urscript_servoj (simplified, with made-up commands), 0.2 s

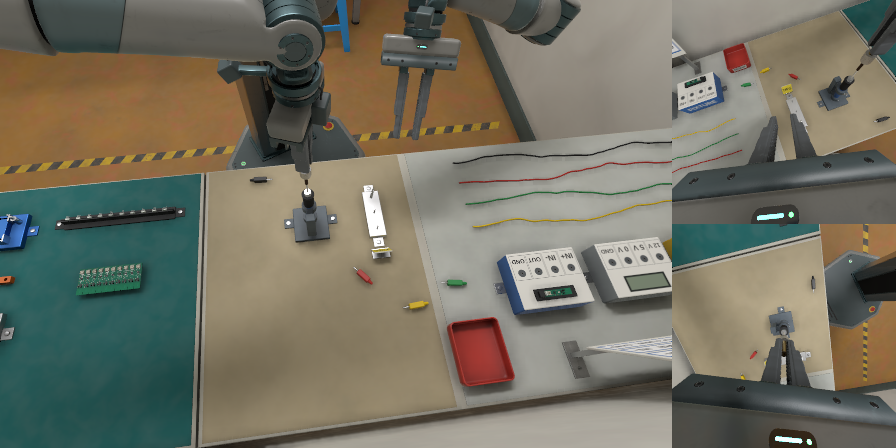R joints -56 142 66 118 -67 77 -155, 508 -176 243, 0 0 -100, -73 68 0, 8. L joints 73 30 -61 137 -118 99 60, 523 39 212, 47 -33 -82, -57 -82 0, 24. Torso joints 614. Base. Camera 856 -319 777, -36 22 -90, 50 87 1
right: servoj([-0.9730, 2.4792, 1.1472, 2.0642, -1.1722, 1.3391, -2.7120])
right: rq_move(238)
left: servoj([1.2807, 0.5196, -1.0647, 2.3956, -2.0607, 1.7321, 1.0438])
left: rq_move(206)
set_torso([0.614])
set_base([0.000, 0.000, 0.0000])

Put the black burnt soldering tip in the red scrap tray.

right: servoj([-0.9105, 2.4205, 1.1474, 2.0496, -1.1216, 1.3976, -2.6990])
right: rq_move(255)
left: servoj([1.2814, 0.5153, -1.0669, 2.3935, -2.0626, 1.7337, 1.0455])
set_base([0.000, 0.000, -0.0002])
